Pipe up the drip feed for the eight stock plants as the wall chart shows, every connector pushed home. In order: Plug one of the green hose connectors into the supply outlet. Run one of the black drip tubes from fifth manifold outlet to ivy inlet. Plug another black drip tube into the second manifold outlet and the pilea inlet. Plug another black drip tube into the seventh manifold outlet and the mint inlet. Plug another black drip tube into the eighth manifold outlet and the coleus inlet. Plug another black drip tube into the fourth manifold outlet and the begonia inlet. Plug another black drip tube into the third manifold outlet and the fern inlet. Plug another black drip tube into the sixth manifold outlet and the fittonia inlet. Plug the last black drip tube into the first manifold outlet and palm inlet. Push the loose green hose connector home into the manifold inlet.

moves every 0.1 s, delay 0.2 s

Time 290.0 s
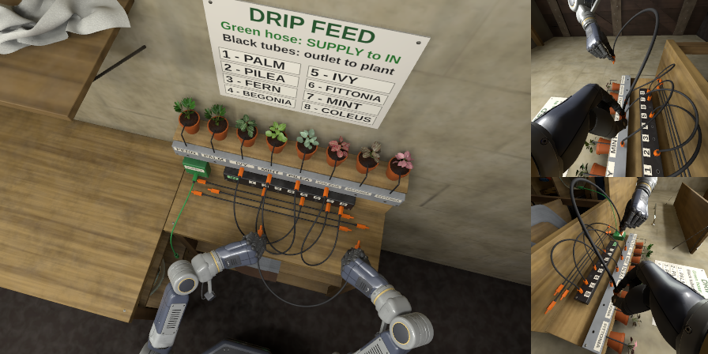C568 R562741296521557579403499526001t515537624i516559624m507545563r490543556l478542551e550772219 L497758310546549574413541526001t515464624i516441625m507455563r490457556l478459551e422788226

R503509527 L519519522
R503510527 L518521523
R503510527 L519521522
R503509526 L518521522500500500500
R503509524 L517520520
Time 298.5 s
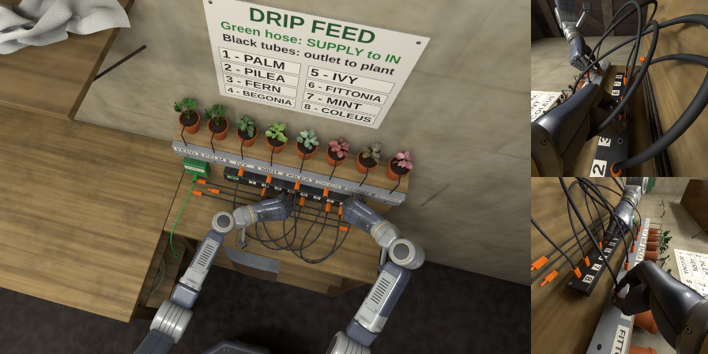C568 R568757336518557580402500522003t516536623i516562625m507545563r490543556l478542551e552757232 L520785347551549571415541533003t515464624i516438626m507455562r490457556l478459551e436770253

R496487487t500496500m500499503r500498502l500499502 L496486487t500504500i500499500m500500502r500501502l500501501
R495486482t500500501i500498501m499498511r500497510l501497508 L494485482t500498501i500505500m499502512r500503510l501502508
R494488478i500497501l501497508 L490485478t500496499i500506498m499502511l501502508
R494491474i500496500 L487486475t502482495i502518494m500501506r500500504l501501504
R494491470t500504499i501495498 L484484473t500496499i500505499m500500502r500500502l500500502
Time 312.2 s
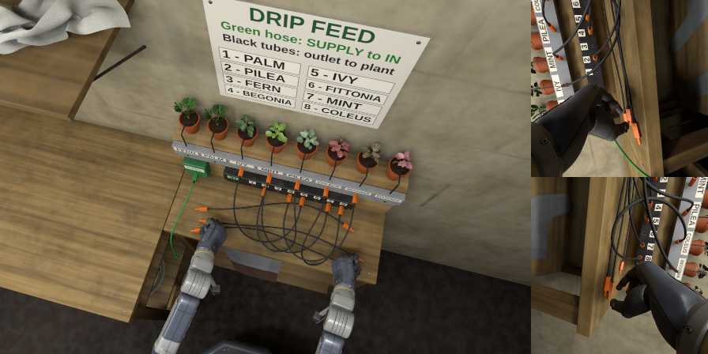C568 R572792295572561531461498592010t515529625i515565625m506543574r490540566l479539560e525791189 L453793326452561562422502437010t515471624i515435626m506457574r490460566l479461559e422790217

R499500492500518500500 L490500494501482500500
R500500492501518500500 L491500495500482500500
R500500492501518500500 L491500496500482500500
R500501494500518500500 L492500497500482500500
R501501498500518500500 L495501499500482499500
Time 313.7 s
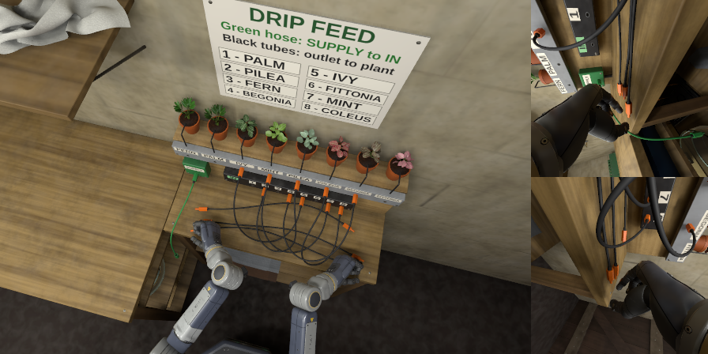C568 R573794288577562482525497597011t515528625i515565625m506543574r490540566l479539560e522788199 L445794321424562521476503403011t515472624i515435626m506457574r490460566l479461559e430787228

R487502512499504500500 L506502503498491500500
R489503510499503500500 L506503502499492500500
R491503507499503500500 L505504502499493500500
R494505505 L502505501
R497506502 L501506500500498500500
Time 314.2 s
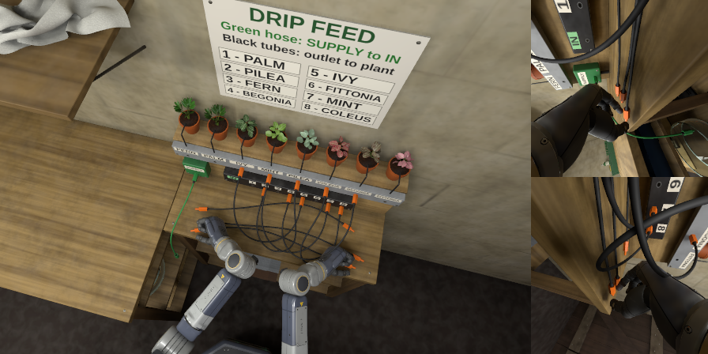C568 R566795294575562475532500595010t515529625i515564625m506543574r490540566l479539560e520785207 L448795323421561506493501400010t515471624i515436626m506457574r490460566l479461559e436782236

R497503495500501500500 L500504496501500500500
R496501489501502499500 L499501492502502501500
R496500487504502497500 L498500491505502501500
R496500487507502495500 L497500491508502501500
R497501489511502493500 L497501492512501501500
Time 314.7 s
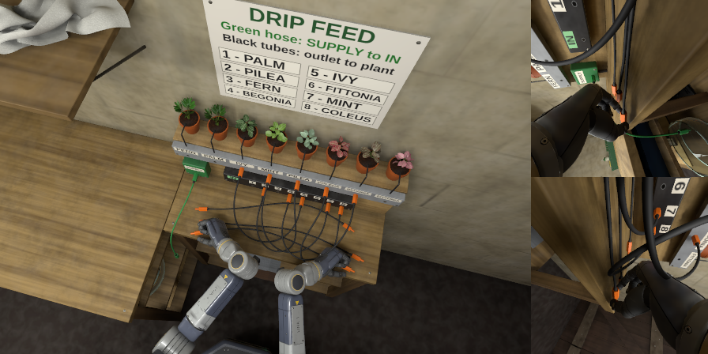C568 R564797292575561474535496594010t515529625i515564625m506543574r490540566l479539560e519786205 L448797321421561508493504400010t515471624i515436626m506457574r490460566l479461559e436783234

R498502492514501492500 L498502493516500501500
R498502494515501492500 L499501494518500501500
R498501495515501492500 L500502495518500501500
R499502496516501491500 L499502496518499500500
R499503497515501492500 L499502497516499500500
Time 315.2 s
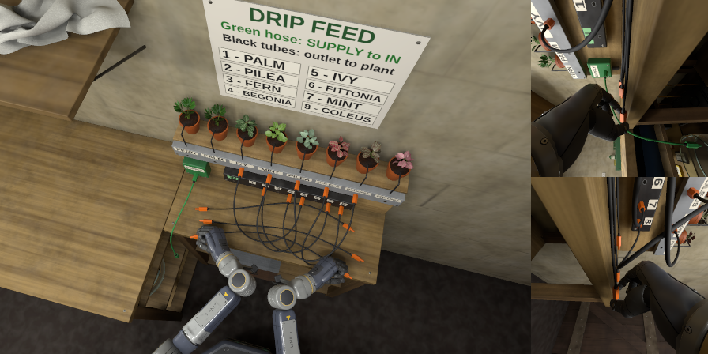C568 R563798288583555487535468588010t515529625i515564625m506543574r490540566l479539560e520790194 L448798318420554525492533406010t515471624i515436626m506457574r490460566l479461559e431787226

R499501499509500495500 L500501498510500500500
hold
R500500499
Rt500505500i500496500 Lt500496500i501505500
Ri500495500
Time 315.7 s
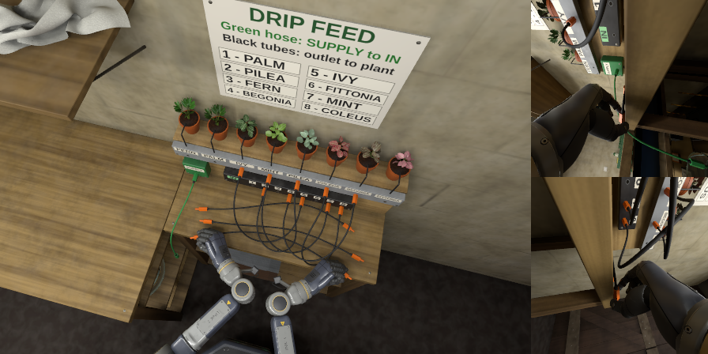C568 R563799288587549495532453582010t515529625i515564625m506543574r490540566l479539560e521790191 L448799318420549533493547412010t515471624i515436626m506457574r490460566l479461559e429788224

Rt500505500i500495500 Lt500496500i501506500
Rt500505500 Lt499496500i499500499
Rt500505500i500500499
Rt500505498i501493498 Lt500499500i500505499
Rt501510496i502487496m500500497r500500497l500500498 Lt501494498i502512498m500500498r500499499l500500499
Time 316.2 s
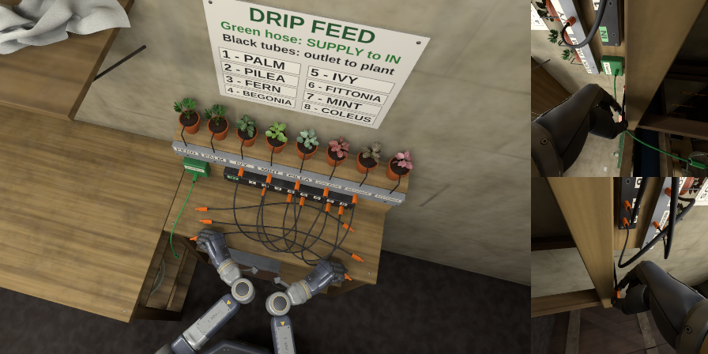C568 R563799288587549494532453582002t515535625i515561626m506543574r490540566l479539560e521790191 L448799318420550533493547412003t515466624i515439625m506457574r490460566l479461559e429788224

Rt502514494i503482494l501500497 Lt502488496i503517495m501500497r500500497l500500497
Ri503484494m500500497r500500497 Lt502485495i503516494m501500497l501500497
Rt502515495m500500497r500500497l501501497 Lt502484495i503517494m500500497r500500497
R500499499m500500497r500500497 Li502516494m500500497r500500497l501499498
R499496498m500500497r500500497l500500498 L499497498m500500497l500500498
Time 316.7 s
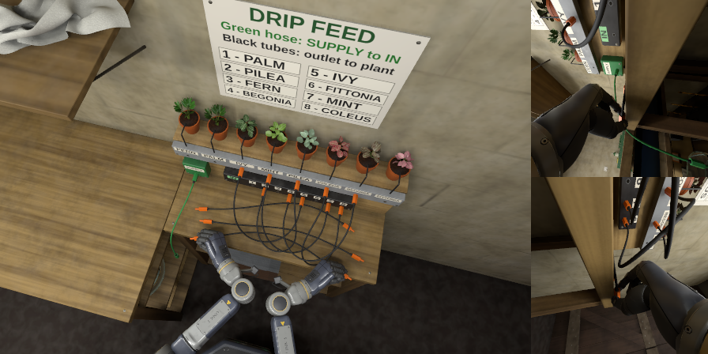C568 R563799288587549494532453582000t515535624i516558625m506543571r490540563l479539557e521790191 L448798318420549533493547412001t515466624i517443626m507456571r490460563l479461557e429788224

R499493496m500500497r500500497l500500498 L499493496m500500497r500500497l500500498
R498490493 L498490494m500500497l500500498
R497489491t502516495i502486495m500500497r500501497l500501498 L498490491t502484494m500500497r500499497l500499498
R497489490 L497489489
R497489489 L497488489m500500497l500499498
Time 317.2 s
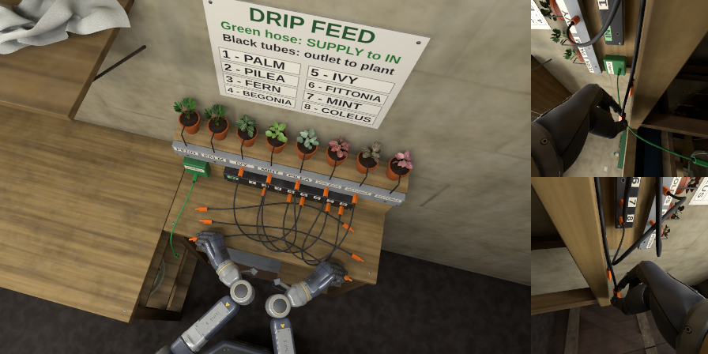C568 R562795285587549494532453582001t515535624i517558625m506544566r490540558l479540553e521791189 L447795315420550533493547412001t515466624i516443626m507456566r491460559l479460553e428789222

R498493492m500501498r500501499l500501499 L498492493m500499498r499499499
L499498497
hold
Rt503515495m500501499r499501499l500501499 Lt503484495r500499499l500499499
hold
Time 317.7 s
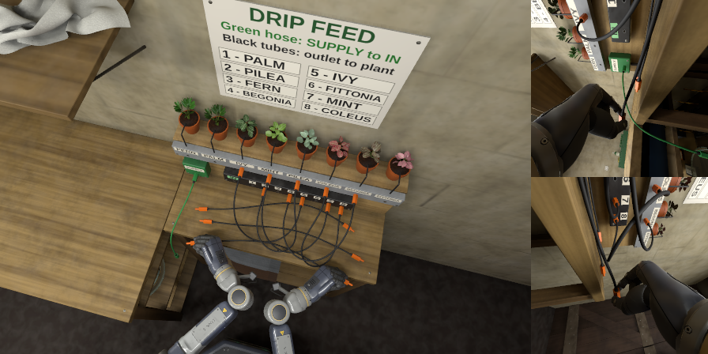C568 R561792283587549495532453583001t515536624i517558625m506545563r490542557l478541551e521791187 L446792313420550533493547412001t515465624i516443626m507455563r490459557l478459551e427789220

hold
R499498499 L500498499
hold
hold
R500499499
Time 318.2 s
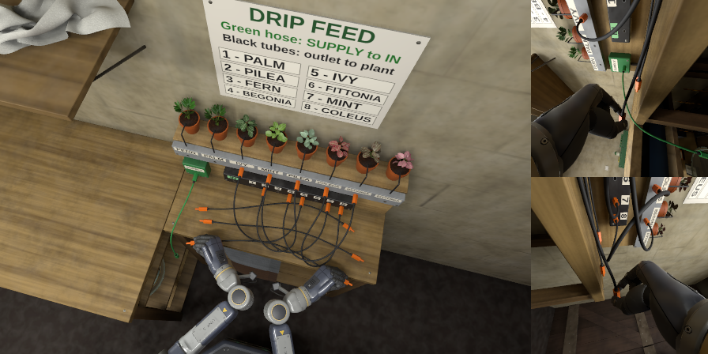C568 R561792283587549494532453582002t515536624i517558625m506545563r490542556l478542551e521791187 L446792313420549533493547412002t515465624i516443626m507455563r490458556l478458551e427789220

hold
hold
R495494495498493501500t504517494i502484494r500501500 L498490494498507501500t503483494i503517493m500500499r500499500
R490488491495487501500 L496482489495514501500
R488485488494485501500 L494478486495517501500
R488486489495484501500 L494478487495517502500
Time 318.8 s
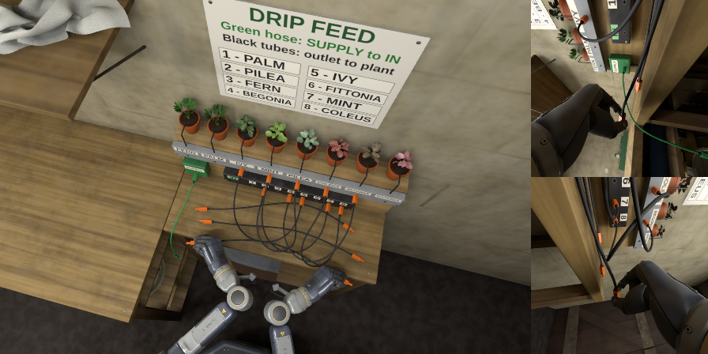C568 R560791282587550497529455584002t515536624i516558625m506545563r490543556l478542551e521791185 L446790312421550536489546412002t515466624i516443626m507455563r490458556l478458551e426790218

R488486491495484501500 L495479488494517502500
R489486491494485502500 L495479489494517501500
R489486491494485502500 L494479489495517501500
R489486491495484501500 L494479489495517502500
R488485492495484501500 L493478490495516502500
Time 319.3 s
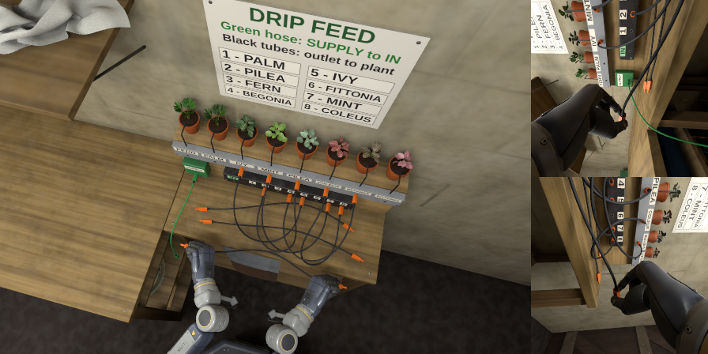C568 R554783277583553517503465594002t516535624i516558625m506545562r490543556l478542551e523792172 L444779306434553554459535416002t515466624i516443625m507455562r490457556l478458551e419792204

R485485494494484501500 L493477492495516502500
R481484499494484499500 L491477497495517503500
R477484504495484498500 L489475501496517504500
R474483508495483498500 L488474504497517505500
R473482510495483498500 L488474506497517505500
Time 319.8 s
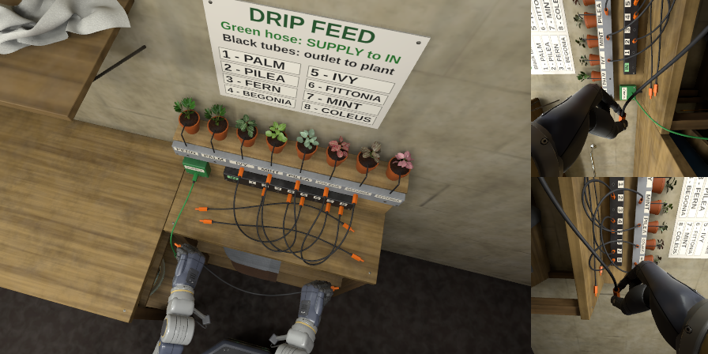C568 R546775275575556536474475593002t516535624i516558625m506545562r490543556l478542551e523791167 L441767302452557567433525430001t515466624i516443625m507455562r490457556l478458551e418792199

R472482511495483497500 L488473506497517505500
R472483511495483497500 L488473506497517505500
R473483510495484497500 L489474507497517505500
R475485511495484498500 L489476508497517505500
R479489513496483498500 L490480510497518504500
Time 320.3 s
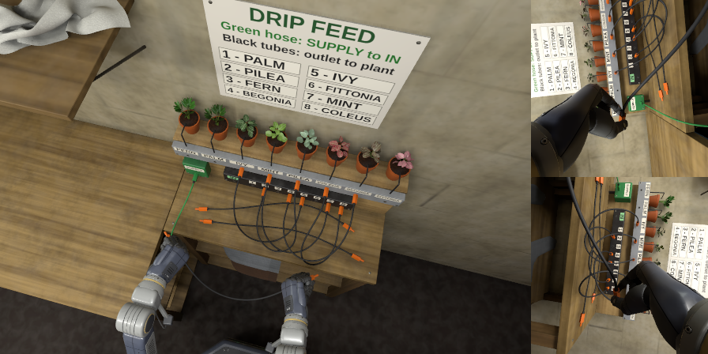C568 R530766281563557553444486582002t516535624i516558625m506545562r490543556l478542551e522792180 L435752306469557576412515454001t515466624i516443625m507455562r490457556l478458551e421790219

R484494515497483498500 L491485514498518503500
R490500517498483498500 L493491517500517503500
R494504518499482498500 L494495519501517502500
R496506519500483499500t502517493 L495497520500518501500
R496506520500483499500 L495497521500518502500
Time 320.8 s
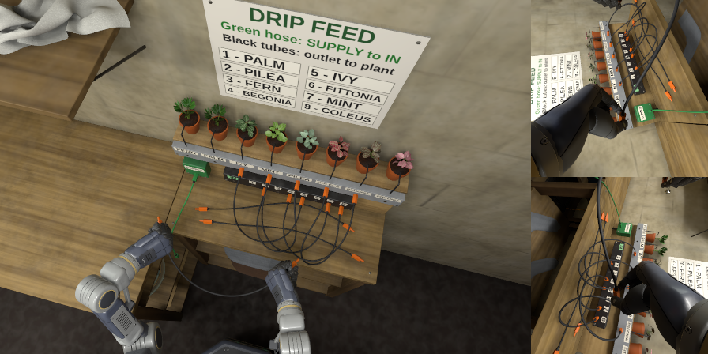C568 R519762290547558566421495561002t516535624i516558625m506545562r490543556l478542551e522790194 L430743314491558581401506485001t515466624i516443625m507455562r490457556l478458551e414781241

R496506520500483498500 L494497522501517502500
R496506519500483498500 L495497521501517502500
R496506520500483498500 L496498521501517502500
R496506522500485499500 L497499522501515501500
R496508524499488499500 L501502524500511501500
